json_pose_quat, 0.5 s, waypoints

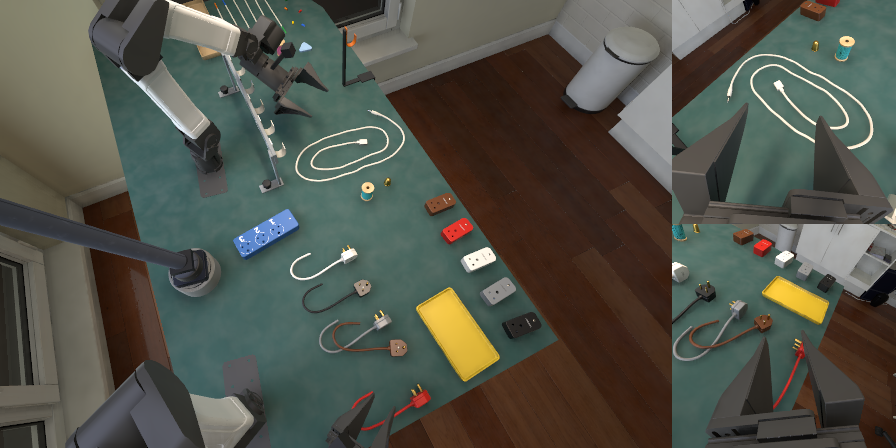R 304 -351 130, 78 48 -41, 63 -66 41, 37. L 364 321 118, 66 -53 -52, -72 -65 -25, 75. Camera 251 -291 754, 10 40 -91, 96 -27 -1
{"right": {"position": [0.304, -0.351, 0.130], "rotation": [0.022, -0.732, -0.411, -0.543], "gripper": 0.037}, "left": {"position": [0.364, 0.321, 0.118], "rotation": [0.090, 0.771, -0.410, 0.479], "gripper": 0.075}}

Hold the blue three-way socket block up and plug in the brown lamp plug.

{"right": {"position": [0.316, -0.324, 0.110], "rotation": [-0.088, -0.636, -0.638, -0.425]}}
